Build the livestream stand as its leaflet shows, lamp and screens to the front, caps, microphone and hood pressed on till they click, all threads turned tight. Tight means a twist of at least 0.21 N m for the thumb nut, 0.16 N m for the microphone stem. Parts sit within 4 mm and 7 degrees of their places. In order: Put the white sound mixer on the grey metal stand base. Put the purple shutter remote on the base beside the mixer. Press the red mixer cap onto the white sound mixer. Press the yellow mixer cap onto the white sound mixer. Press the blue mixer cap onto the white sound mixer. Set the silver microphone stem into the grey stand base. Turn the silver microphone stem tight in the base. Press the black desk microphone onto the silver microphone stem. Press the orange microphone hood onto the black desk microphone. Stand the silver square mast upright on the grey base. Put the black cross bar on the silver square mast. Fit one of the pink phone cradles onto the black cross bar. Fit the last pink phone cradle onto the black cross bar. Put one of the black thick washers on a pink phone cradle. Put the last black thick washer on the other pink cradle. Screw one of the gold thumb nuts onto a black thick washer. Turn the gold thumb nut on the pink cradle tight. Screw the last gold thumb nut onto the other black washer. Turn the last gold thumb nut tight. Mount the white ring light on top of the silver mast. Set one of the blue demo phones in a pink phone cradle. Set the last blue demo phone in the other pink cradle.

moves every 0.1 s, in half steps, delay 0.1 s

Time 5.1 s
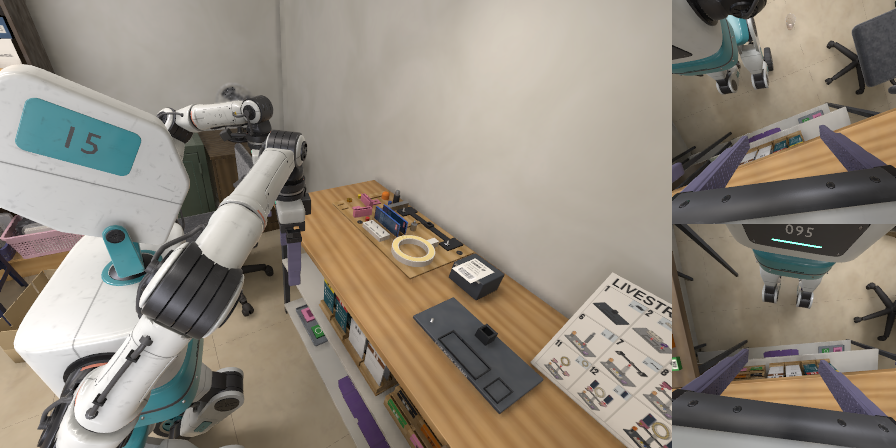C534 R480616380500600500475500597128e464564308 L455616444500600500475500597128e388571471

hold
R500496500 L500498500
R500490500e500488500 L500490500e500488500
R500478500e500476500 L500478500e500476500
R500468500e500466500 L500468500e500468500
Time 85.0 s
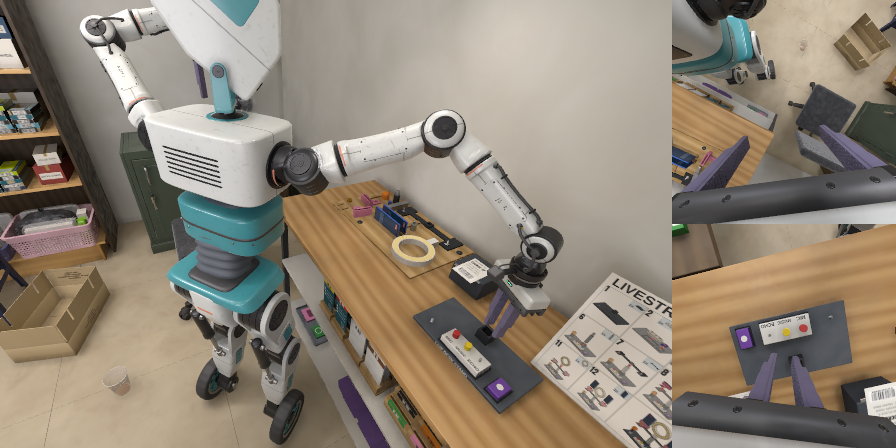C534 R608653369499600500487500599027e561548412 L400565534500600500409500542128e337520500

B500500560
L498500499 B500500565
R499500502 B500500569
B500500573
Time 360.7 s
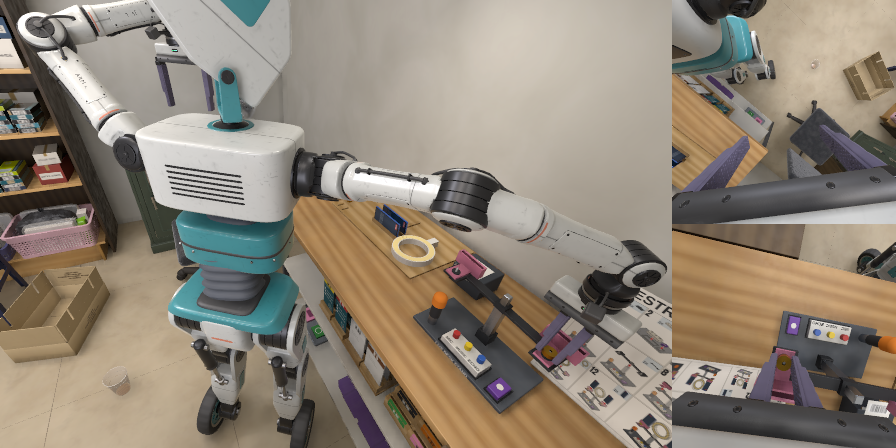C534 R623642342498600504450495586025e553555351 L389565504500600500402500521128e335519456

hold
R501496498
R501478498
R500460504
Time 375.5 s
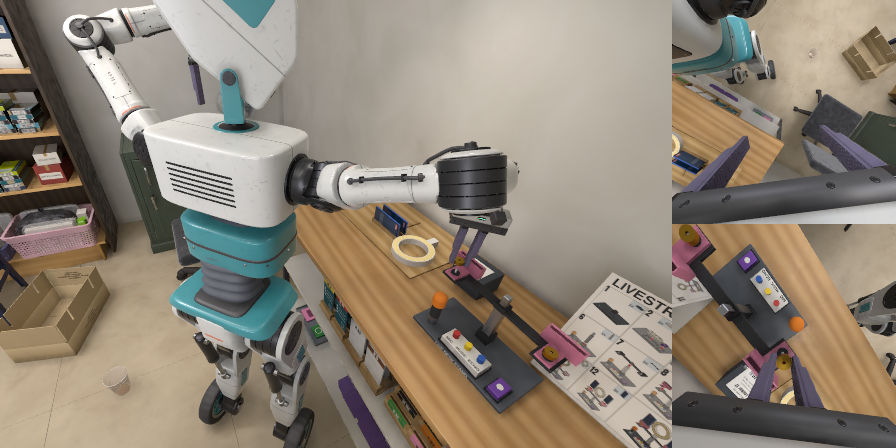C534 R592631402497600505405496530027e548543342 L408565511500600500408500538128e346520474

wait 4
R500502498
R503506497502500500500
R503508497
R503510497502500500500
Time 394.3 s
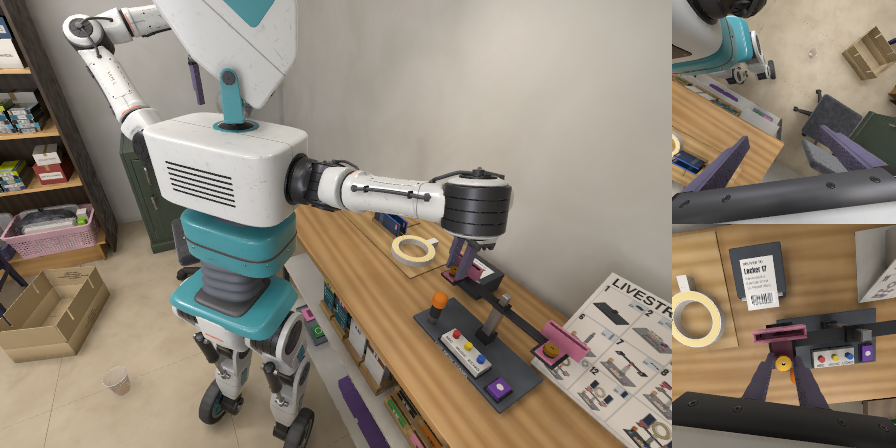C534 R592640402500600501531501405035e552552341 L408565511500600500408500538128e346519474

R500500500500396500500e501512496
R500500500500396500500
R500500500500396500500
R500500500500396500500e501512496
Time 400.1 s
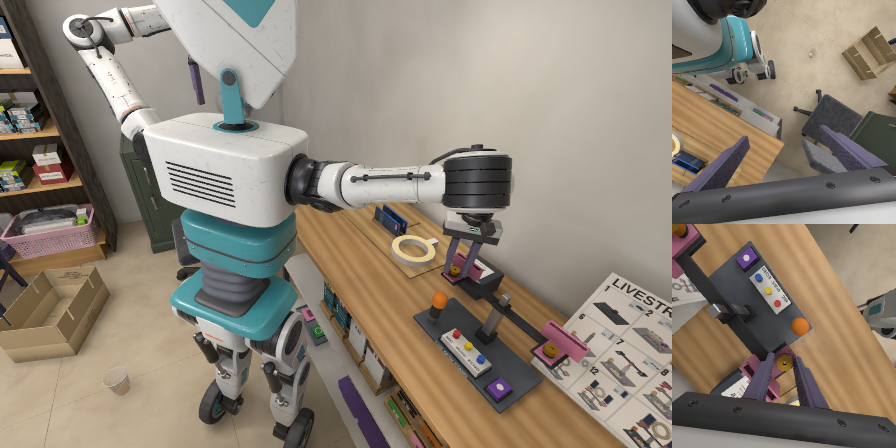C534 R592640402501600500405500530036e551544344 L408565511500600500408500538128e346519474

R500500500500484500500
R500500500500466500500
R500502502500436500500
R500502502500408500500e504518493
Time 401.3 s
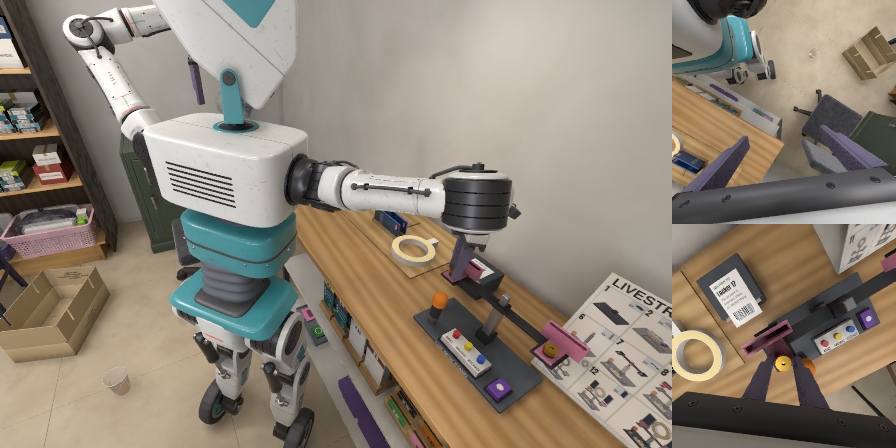C534 R591640402500600500491500400036e552551342 L408565511500600500408500538128e346519474

R500500500500396500500
R500500500500396500500
R500500500500396500500e501514496
R500500500500396500500
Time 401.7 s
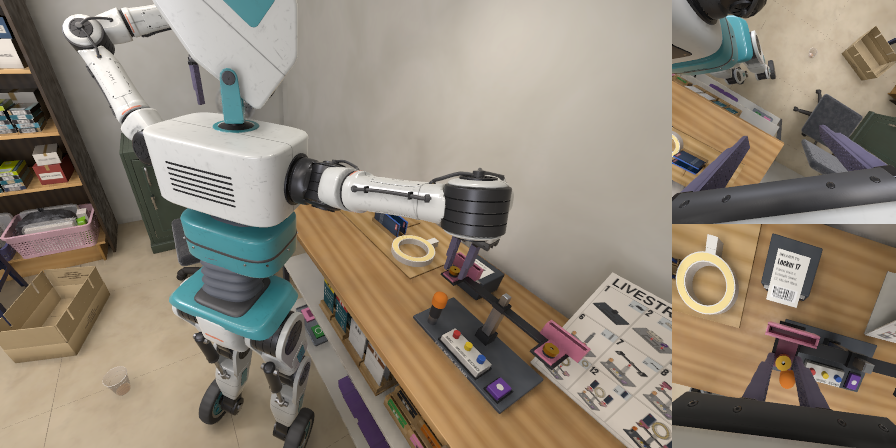C534 R591640402500600500566500425036e552553341 L408565511500600500408500538128e346519474

R500500500500396500500
R500500500500396500500
R500500500500396500500e501512496
R500500500500396500500
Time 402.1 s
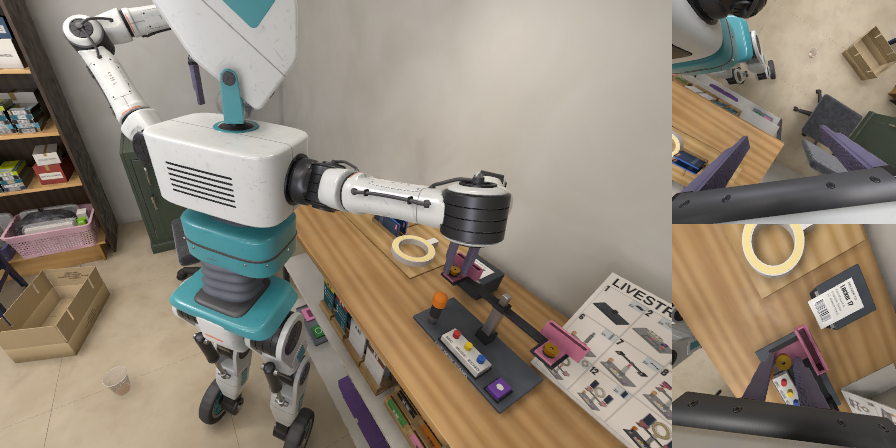C534 R592640402500600500600500495036e552555340 L408565512500600500408500538128e346519474

R500500500500394500500
R500500500498394500500
R500500500498396500500e502512498
R500500500500402500500
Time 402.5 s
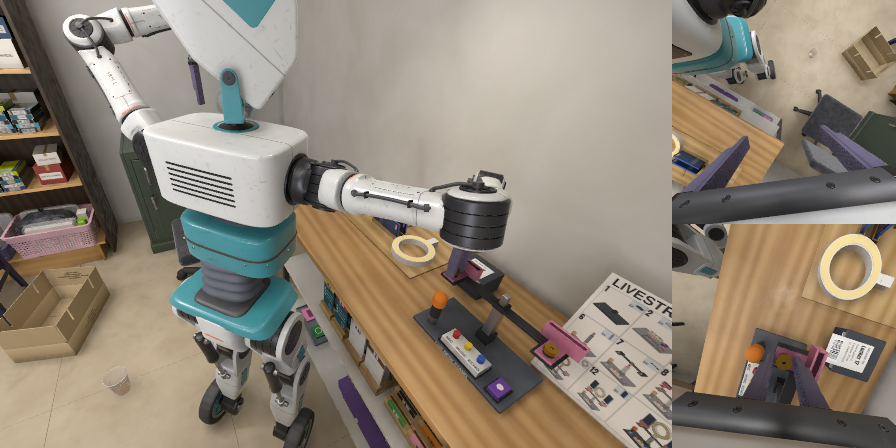C534 R591640402500600499572500569036e553556340 L408565511500600500408500538128e346519474

R500500500500424502500
R500500500500452500500
R500500500500478500500
R500500500
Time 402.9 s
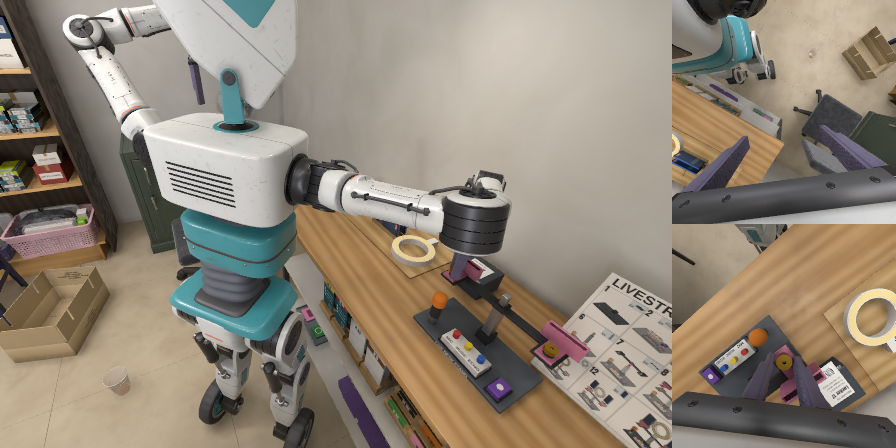C534 R591640402500600500531500595036e553558339 L408565512500600500408500538128e346519474

hold
R500500500500500500487
R500500500
hold
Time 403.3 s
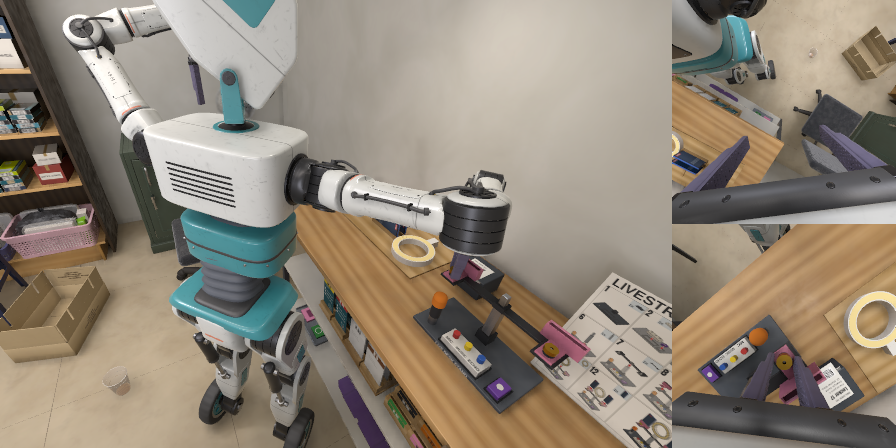C534 R592640402500600500530500595032e553558339 L408565511500600500408500538128e346519474

hold
R500500500500504500500
R500500500500516500500
R500500500500534500500
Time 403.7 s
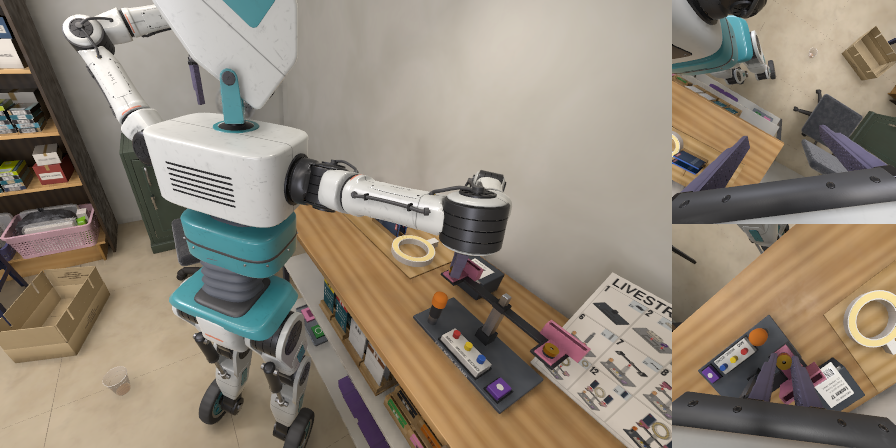C534 R592640402500600500532500595026e553558339 L408565511500600500408500538128e346519474

R500500500500564500500e500500500
R500500500500592500500
R500500500500602500500
R500500500500604500500e498492500
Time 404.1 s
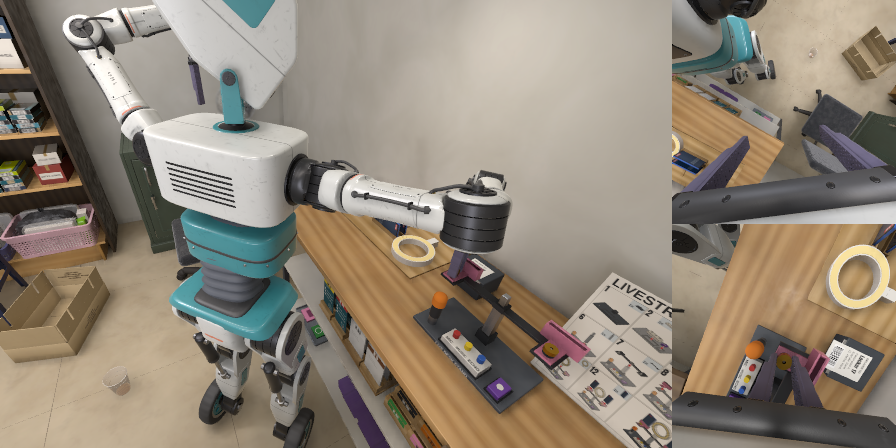C534 R592640402500600499577500563026e553557340 L408565511500600500408500538128e346520474

R500500500500604500500
R500500500500604500500e500498500
R500500500500606500500
R500500500500606500500
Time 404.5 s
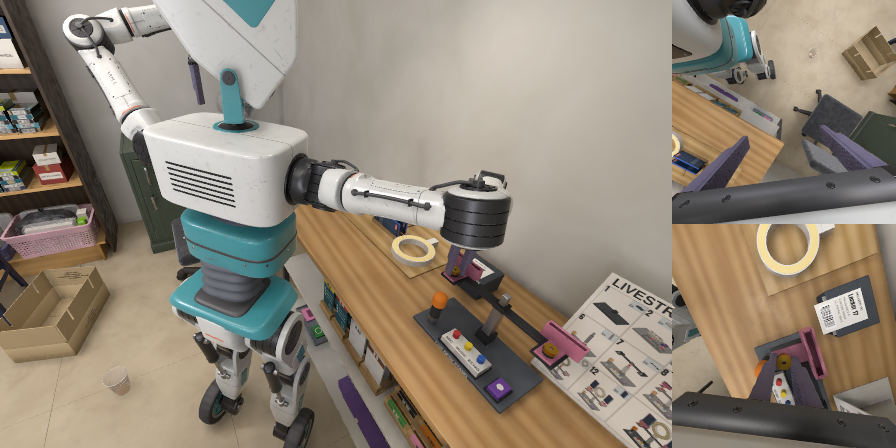C534 R591640402499600500599501488026e553556340 L408565511500600500408500538128e346519474

R500500500500604500500
R500500498500604500500e498492502
R500500498500604500500
R500500500500604500500
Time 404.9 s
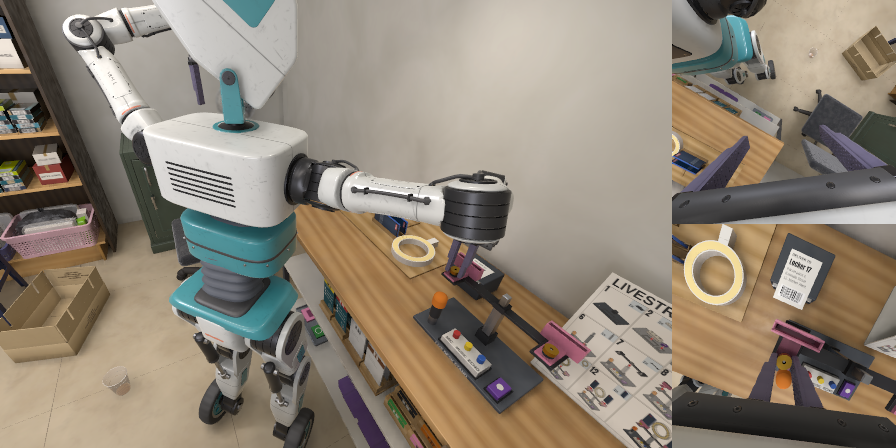C534 R592640402500600501560501420026e552554341 L408565512500600500408500538128e346519474

R500502500498604500500e501492504
R500502500498606500500
R500500500500606500500
R500500500500604500500e500492502
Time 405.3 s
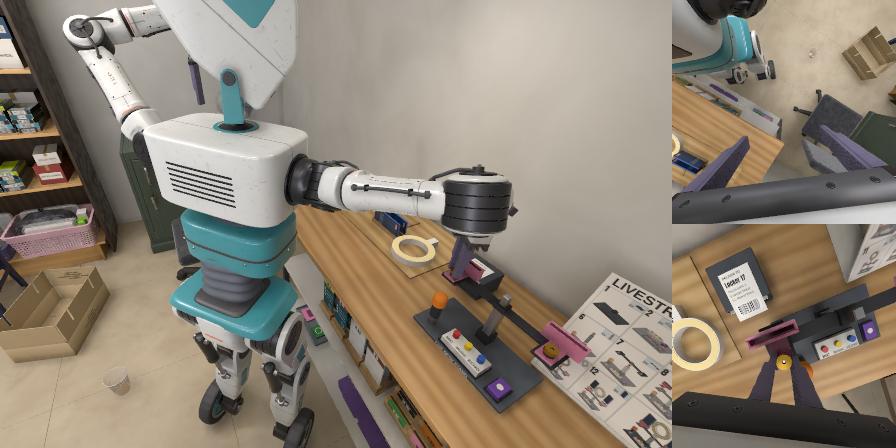C534 R592640402500600500484500401026e552551341 L408565512500600500408500538128e346520474

R500500500500604500500
R500500498500604500500
R500500498500604500500
R500500498500606502500e501490506
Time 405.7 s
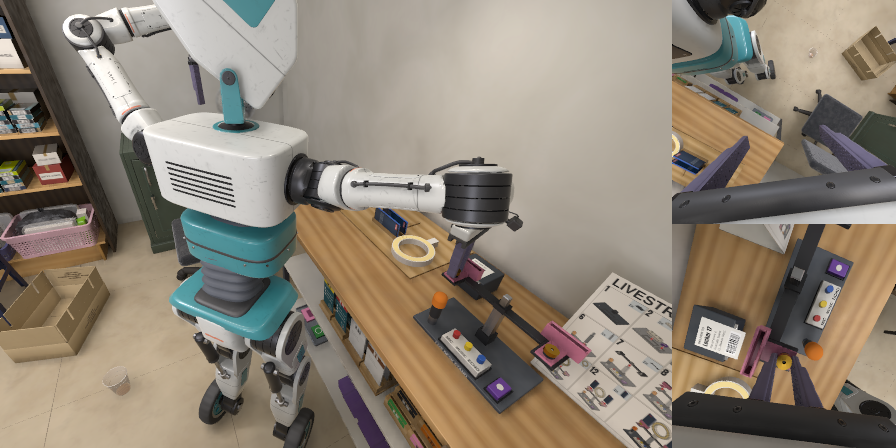C534 R592640402501600501418501443026e552549342 L408565512500600500408500538128e346519474

R500500500500606500500
R500502500500600500500
R500500500500574500500e501494504
R500500500500546502500
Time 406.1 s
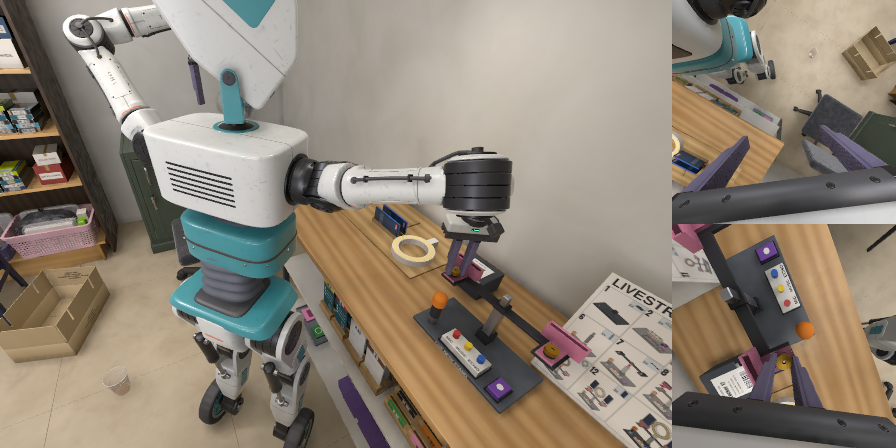C534 R592640402501600500401501515026e552545344 L408565512500600500408500538128e346519474

R500502500500524500500
R500502500
hold
hold
R500500500500500502510
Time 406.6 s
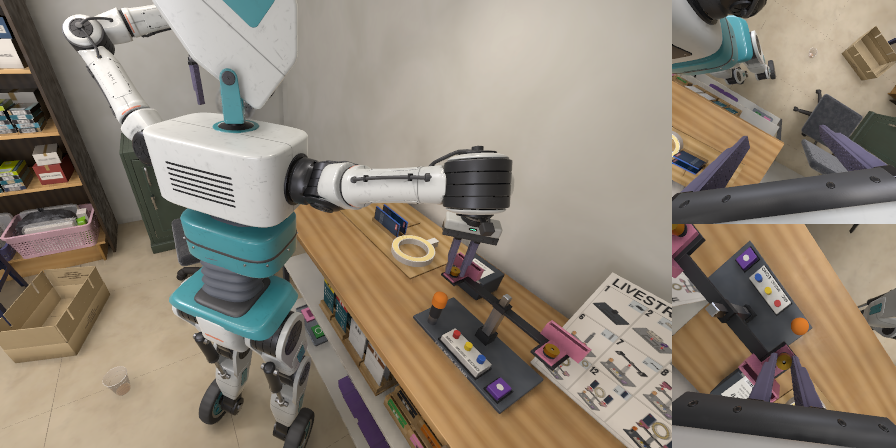C534 R592640402501600500405501530026e552545344 L408565512500600500408500538128e346519474

hold
hold
hold
hold
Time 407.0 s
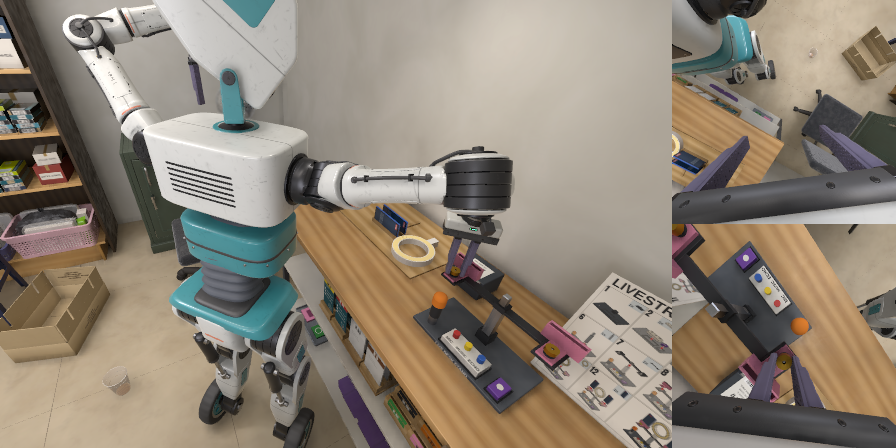C534 R592640402500600500405500530035e552545344 L408565512500600500408500538128e346519474

hold
R500500500500496500500
R500500500500482500500
R500500500500462500500
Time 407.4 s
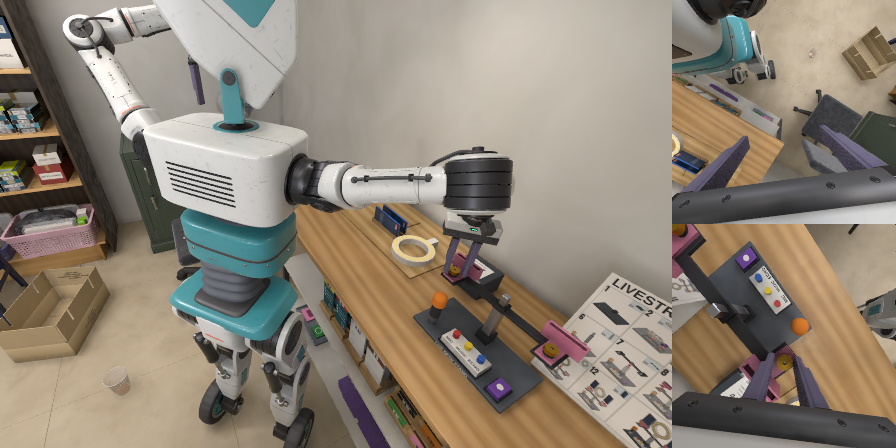C534 R592640402500600500404500529036e552545344 L408565511500600500408500538128e346519474

R500500500500432500500
R500500500500408500500
R500500500500398500500e500518490
R500500500500396500500
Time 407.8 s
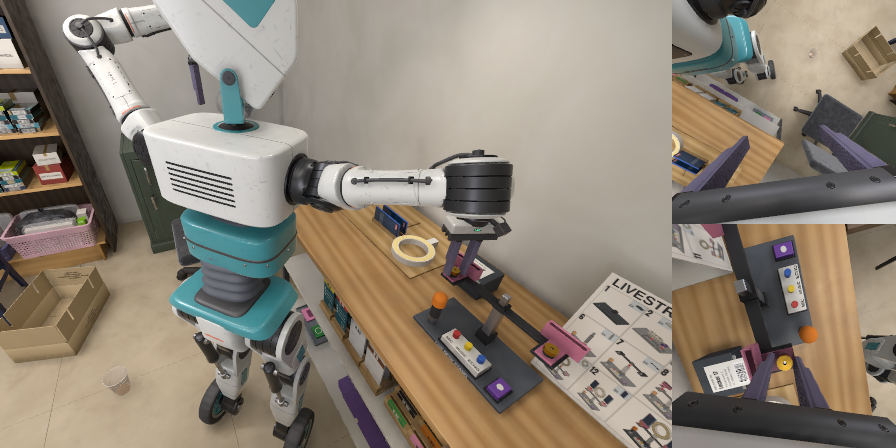C534 R592640402500600500402500481036e552547344 L408565511500600500408500538128e346519474

R500500500500396500500
R500500498500396500500
R500500500500396500500e500516492
R500500500500396500500
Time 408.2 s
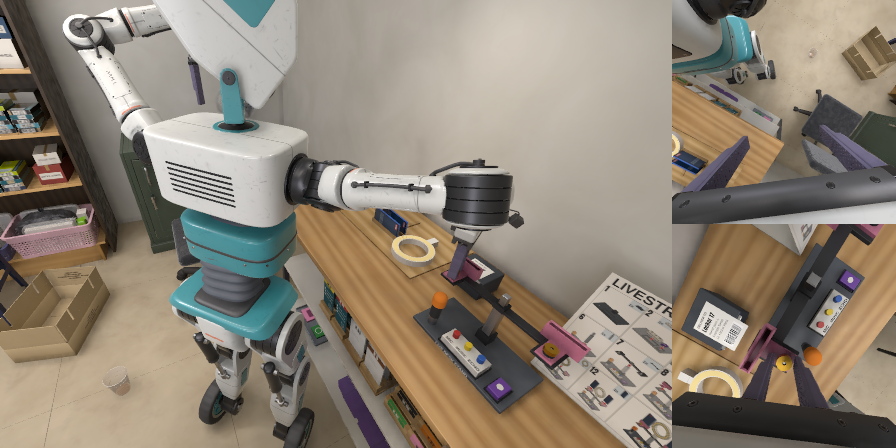C534 R591640402500600500446500416036e552549342 L408565511500600500408500538128e346519474

R500500500500394500500
R500500500500394500500
R500500500500396500500e501514496
R500500500500396500500
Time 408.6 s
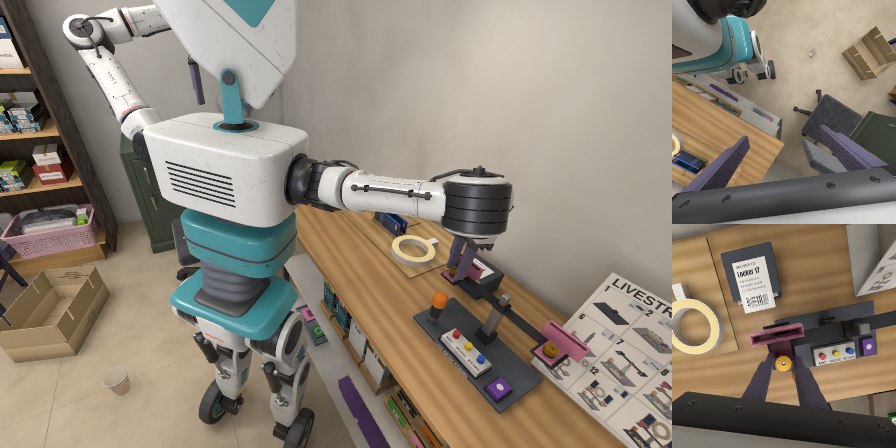C534 R592640402500600500523500403036e552552341 L408565511500600500408500538128e346519474

R500500500500396500500
R500500500500396500500
R500500500500396500500e501512496
R500500500500396500500
